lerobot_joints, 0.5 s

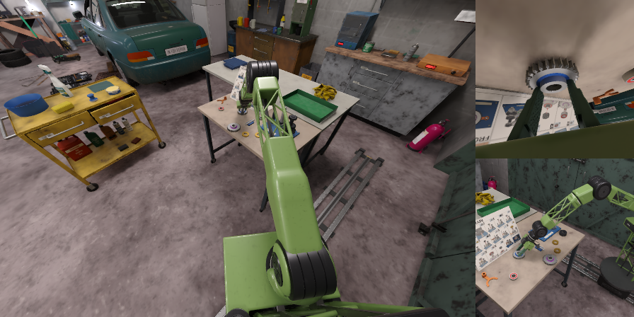R joints -1 65 68 -1 11 1, 1215 18 25, 59 1 -81, -1 100 0, 43. Torso joints 676. Base. Camera 17 186 793, 64 -7 -76, -11 -99 0
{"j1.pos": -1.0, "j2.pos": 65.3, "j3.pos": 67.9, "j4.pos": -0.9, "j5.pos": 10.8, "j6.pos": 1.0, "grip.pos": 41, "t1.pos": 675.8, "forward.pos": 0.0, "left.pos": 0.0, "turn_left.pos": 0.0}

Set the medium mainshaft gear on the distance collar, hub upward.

{"j1.pos": -0.7, "j2.pos": 63.1, "j3.pos": 69.0, "j4.pos": -2.1, "j5.pos": 12.4, "j6.pos": 2.6, "grip.pos": 29, "t1.pos": 676.0, "forward.pos": 0.0, "left.pos": 0.0, "turn_left.pos": 0.0}
